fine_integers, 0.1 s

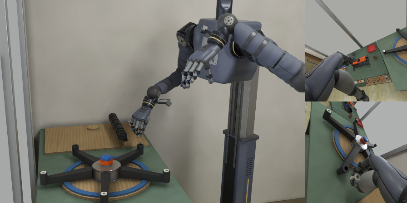R 335 -244 119, 14 -8 -99, 83 55 8, 7, tips 15 34 124, 21 55 125, 4 58 125, -13 50 121, -28 52 110. L 439 329 509, 0 0 -100, -100 0 0, 96, tips 15 12 123, 21 -106 124, 4 -106 125, -13 -107 122, -28 -104 102. Base. Camera 1241 1353 796, -50 -82 -27, -86 52 2
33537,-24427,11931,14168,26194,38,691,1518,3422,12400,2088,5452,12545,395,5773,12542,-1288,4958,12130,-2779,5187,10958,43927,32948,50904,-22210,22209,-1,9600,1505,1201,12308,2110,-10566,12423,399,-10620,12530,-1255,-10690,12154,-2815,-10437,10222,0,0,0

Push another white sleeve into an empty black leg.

34893,-21739,11421,11850,27347,377,0,1622,4697,12002,2055,4582,12262,466,5282,12330,-1289,4951,12131,-2772,5182,10958,43971,32962,50881,-22216,22215,2,9600,1503,1195,12310,2112,-10563,12425,399,-10616,12531,-1257,-10692,12153,-2816,-10434,10224,8,0,-1
